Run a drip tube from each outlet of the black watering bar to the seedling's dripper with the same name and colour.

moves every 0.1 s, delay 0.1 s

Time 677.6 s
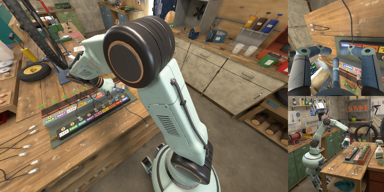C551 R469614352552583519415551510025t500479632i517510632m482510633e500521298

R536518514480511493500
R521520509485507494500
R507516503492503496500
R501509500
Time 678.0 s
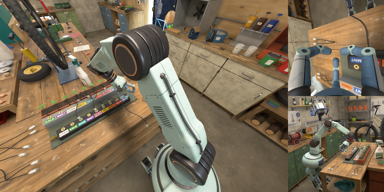C551 R480622355560580494420560508025t500479632i517510632m482510633e498528308

hold
hold
R503495502501499501500
R509491505502498502500
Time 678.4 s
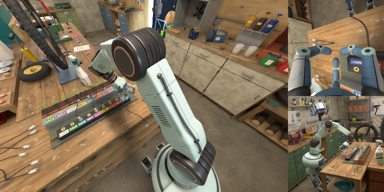C551 R480622355560580494420560507025t500479632i517510632m482510633e498528308

R521493512503496502500
R533498518504495501500
R539500523505494501500
R541500524505493500500
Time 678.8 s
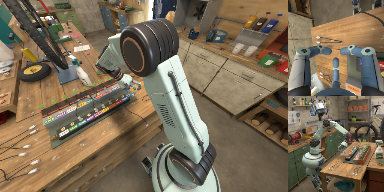C551 R490620362558582502418558505025t500479632i517510632m482510633e504523307

R540503524504492500500
R539507523503490499500
R537513522502488498500
R533520519500486498500
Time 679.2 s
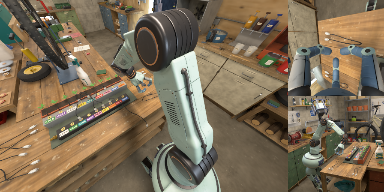C551 R508622372557581514418558497025t500479632i517510632m482510633e512520306

R525528515497485498500
R519533512496484497500
R512534508495487497500
R506531504495492498500
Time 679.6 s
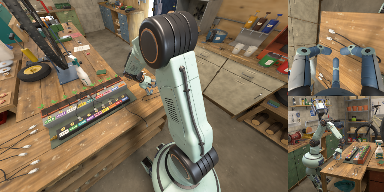C551 R518636379556580522424560475025t500479632i517510632m482510633e513523312

R502524501497496499500
R501515500
R500507500
hold
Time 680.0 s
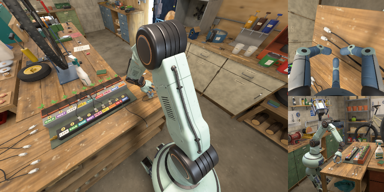C551 R519644379556580522426560470025t500479632i517510632m482510633e511526316

hold
R499495499
R497491499
R495484498
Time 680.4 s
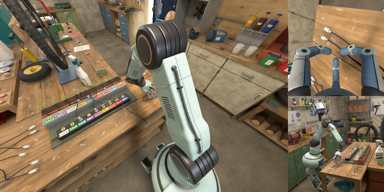C551 R518642379556580522426560471025t500479632i517510632m482510633e511525315

R492478497
R491473496
R491473496
R492474496
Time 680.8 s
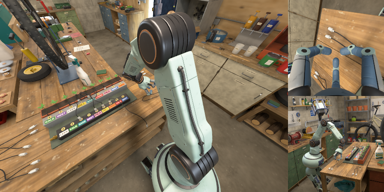C551 R515632378556580522426560471025t500479632i517510632m482510633e512522311

R492475497
R494481497
R496488498
R498495500
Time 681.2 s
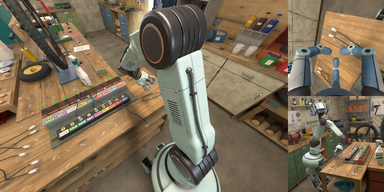C551 R512622376556580522426560471025t500479632i517510632m482510633e514518305

hold
hold
hold
R499490492
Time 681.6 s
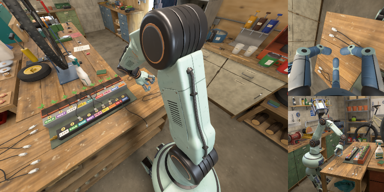C551 R512622376556580522426560471025t500479632i517510632m482510633e514518305

R497479483
R496470475
R495465471
R494464471
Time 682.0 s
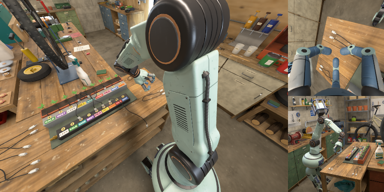C551 R511612368556580523426560471025t500479632i517510632m482510633e518514298

R495468474
R496475480
R498484487
R499493495
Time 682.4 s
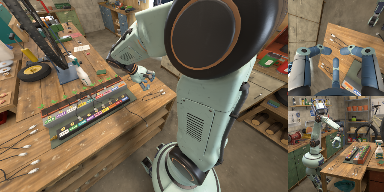C551 R508599358556580523426560471025t500479632i517510632m482510633e525508286

R499498499
hold
R500500500
hold
B500502500
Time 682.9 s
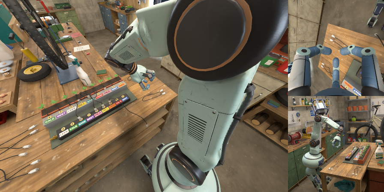C551 R508598357556580522426560471025t500479632i517510632m482510633e525508286

B500506500
B500510500
B500514500
B500518500
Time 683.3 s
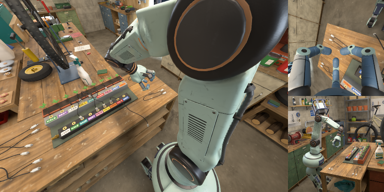C551 R508599357556580522426560471025t500479632i517510632m482510633e525508286

B499522500
B499525500
B500527500
B500530501
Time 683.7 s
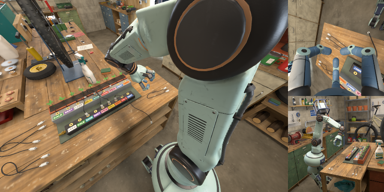C551 R508598357556580522426560471025t500479632i517510632m482510633e526508287

B499533501
B499535500
B500535500
B500536500
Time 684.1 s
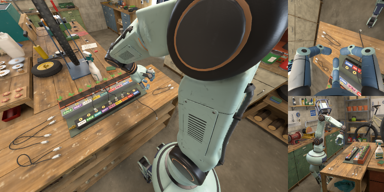C551 R508598357556580522426560471025t500479632i517510632m482510633e525508286

B499538500
B499539500
B499538500
B500537501
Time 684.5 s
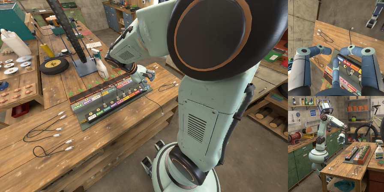C551 R508598357556580522426560471025t500479632i517510632m482510633e527508288

B500536501
B499534500
B499533500
B499531500
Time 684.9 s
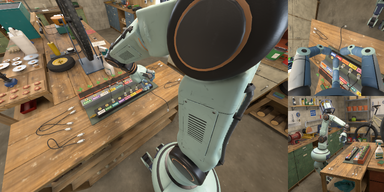C551 R508598357556580522426560471025t500479632i517510632m482510633e526508287

B500528500
B500525500
B500522500
B500519500
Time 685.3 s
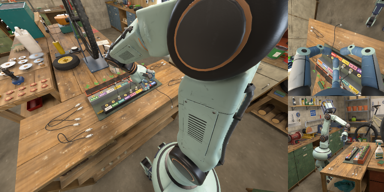C551 R508598357556580522426560471025t500479632i517510632m482510633e525508286

B500515500
B499511500
B499507500
hold
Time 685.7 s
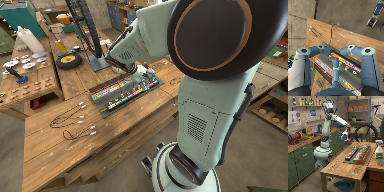C551 R508598357556580522426560471025t500479632i517510632m482510633e525508286

hold
hold
R505504502502501502500
R511509504505503504500
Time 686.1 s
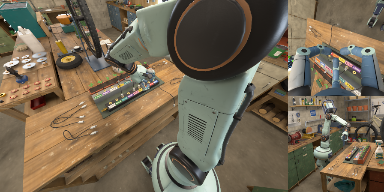C551 R509599358555580523425560472025t500479632i517510632m482510633e525508286

R521518508509507507500
R529526512511511510500
R533530512512514513500
R534531512513516513500
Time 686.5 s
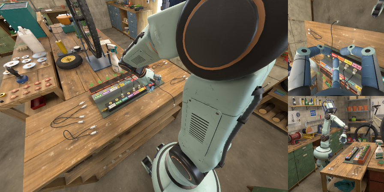C551 R518608362549583527416553489025t500479632i517510632m482510633e527507285

R534532511513518514500
R534533511512518514500
R535532512512518514500
R537531512512517515500
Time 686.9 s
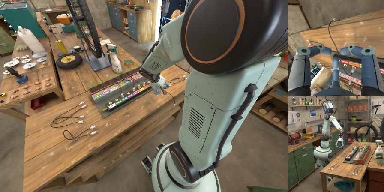C551 R533622367538587531408533521025t500479632i517510632m482510633e530507287

R537530511511516516500
R538530510510516516500
R539529509509515517500
R540529507509513519500
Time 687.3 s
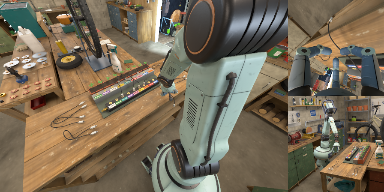C551 R549636372525590536412506547025t500479632i517510632m482510633e532509295

R534526503507510519500
R528524498504507518500
R526523497503506518500
R527529493501506521500
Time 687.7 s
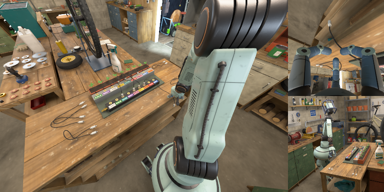C551 R563648372502591542423474559025t500479632i517510632m482510633e544515309

R528535489500506524500
R524537486498506523500
R519534487496506519500
R512526491497504513500
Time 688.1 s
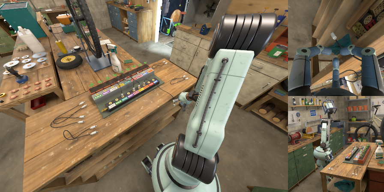C551 R572662367478589541440455566025t500479632i517510632m482510633e559523319

R507516495498502507500
R503507497
R501502499500501500500
hold
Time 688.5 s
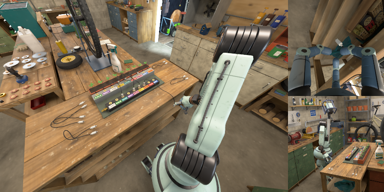C551 R575667365471587540446451569025t500479632i517510632m482510633e569530324

hold
R497504502
R494509503502499501500
R491515504504498502500
